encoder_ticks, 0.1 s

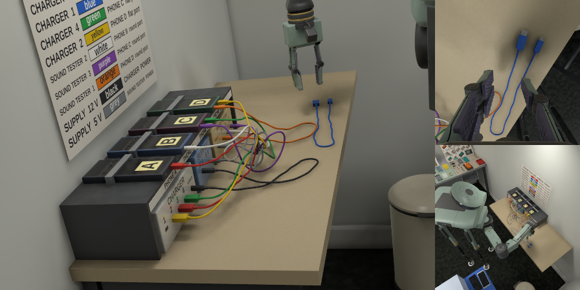R joints 57 107 -84 117 108 -87 81, 647 26 893, -1 0 -100, -35 -94 0, 42. Torso joints 619. Base. Camera -564 892 1360, 83 -40 -38, -49 -86 -17
2701,3262,1090,3382,3275,1053,2970,42,619,0,0,2048

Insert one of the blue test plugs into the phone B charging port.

2755,3259,1070,3378,3258,1065,3025,42,619,0,0,2048
